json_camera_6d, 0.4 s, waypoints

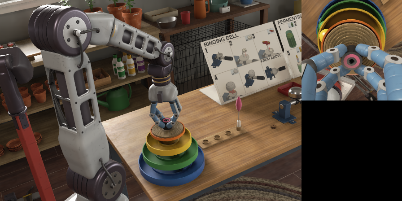R 54 72 1219, 12 87 47, 97 0 -25, 13, tips 19 -14 146, 18 14 146, -18 10 145, -18 -9 145. Base. Camera 835, -12 -87 -48
{"arm": {"position": [0.054, 0.072, 1.219], "rotation": [0.219, -0.488, 0.845, 0.968, -0.001, -0.251], "gripper": 0.013, "thumb": [0.019, -0.014, 0.146], "index": [0.018, 0.014, 0.146], "middle": [-0.018, 0.010, 0.145], "ring": [-0.018, -0.009, 0.145]}, "base": [0.000, 0.000, 0.000]}

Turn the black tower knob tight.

{"arm": {"position": [0.054, 0.070, 1.222], "rotation": [0.936, -0.260, 0.236, 0.328, 0.409, -0.851], "gripper": 0.000, "thumb": [0.019, -0.009, 0.144], "index": [0.018, 0.006, 0.143], "middle": [-0.018, 0.004, 0.143], "ring": [-0.018, -0.003, 0.143]}, "base": [0.000, 0.000, 0.000]}
